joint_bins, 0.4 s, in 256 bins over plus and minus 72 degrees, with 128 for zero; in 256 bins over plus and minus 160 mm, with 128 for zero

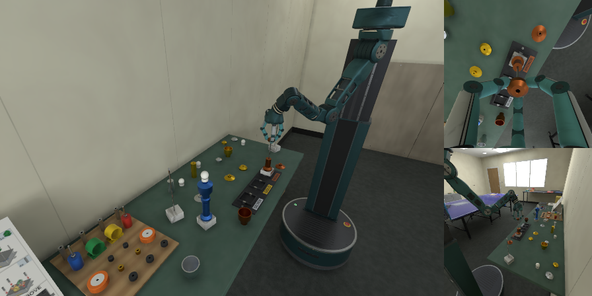R joints 35 26 97 -35 -99 -132, 415 -311 229, 0 0 -100, 10 99 0, 32, tips 0 -25 151, 21 12 151, -21 12 151. Torso joints 805. Base. Camera 1383 1 697, -75 -47 -47, -54 84 1

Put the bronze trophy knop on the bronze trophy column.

128 122 115 129 144 139 29 128 128 128 128 128 128 128 128 128 128 128 128 128
